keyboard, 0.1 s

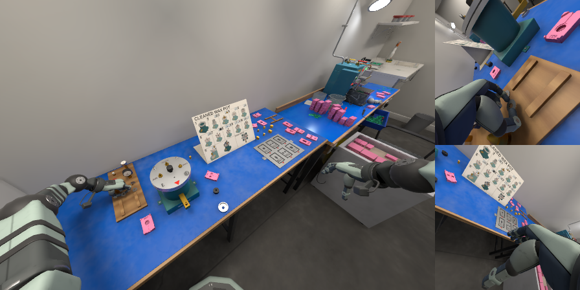R 395 427 275, 2 100 -1, -8 1 100, 81, tips 13 -10 103, 18 89 104, 3 90 105, -11 90 102. L -470 674 374, 3 100 3, -82 4 -58, 9, tips 15 -23 91, 15 -53 92, 5 -37 56, -9 -35 50. Base. Camera 1503, 0 67 74, 100 0 0

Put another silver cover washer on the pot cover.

L> d9 r15 w3 e1 x4
